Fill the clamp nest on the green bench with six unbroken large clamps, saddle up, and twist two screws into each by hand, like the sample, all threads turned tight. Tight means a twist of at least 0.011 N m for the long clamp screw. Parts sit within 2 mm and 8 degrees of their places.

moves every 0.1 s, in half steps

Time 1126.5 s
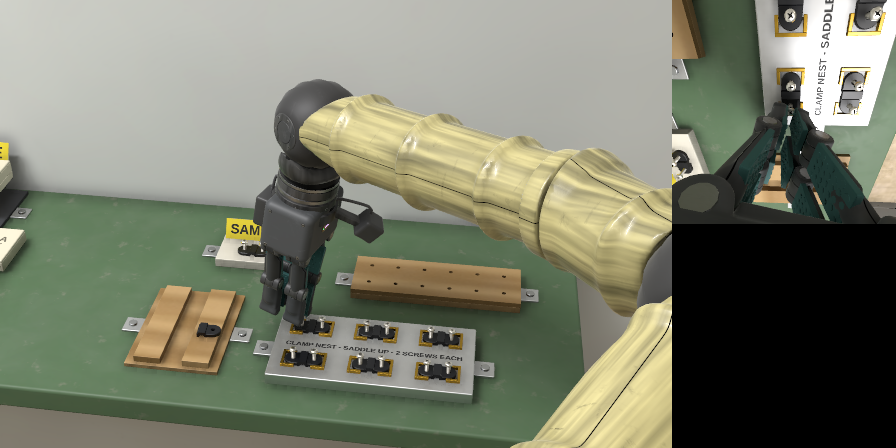C532 R486669480485598509449500414006e560593376

R510500510500596500500e490462497
R511500509500592500500e487464499
R511500505500578500500e486466501
R507500502500546500506e490482503
R497500500499482498500
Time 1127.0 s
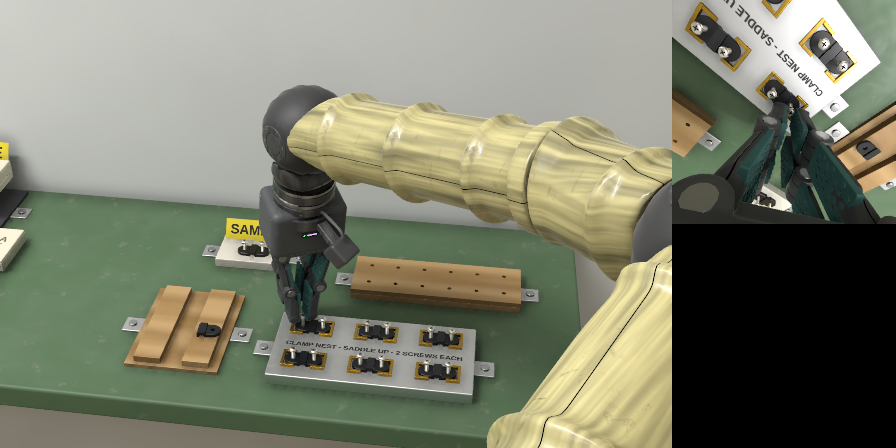C532 R489669482494598517405500469006e558585375

R489500495500430500500e513532501
R487500492500408500500e516542501
R489500488500404500500e514540499
R491500487500402500500e508538504
R493500488500402500500e503536508
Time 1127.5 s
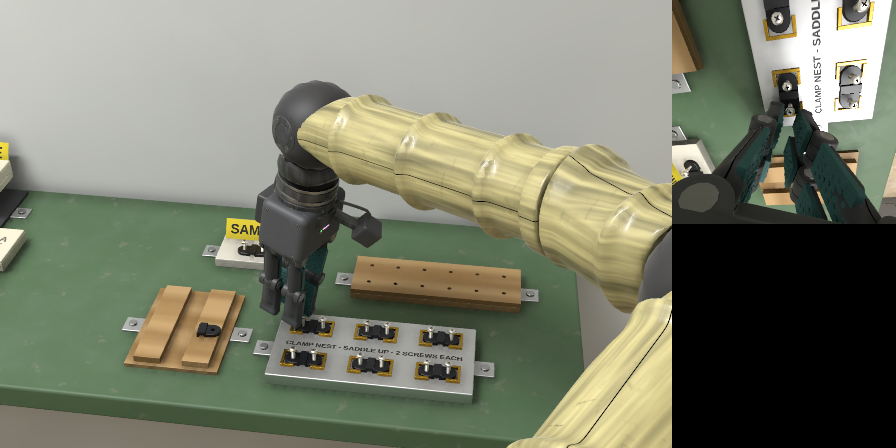C532 R486669480485599508454500411013e560594376

R495500486500400500500e498534511
R497498485500400500500e495528511
R498500484500398500500e491524514
R504500485498398501500e489518513
R508500487498398501500e488518514
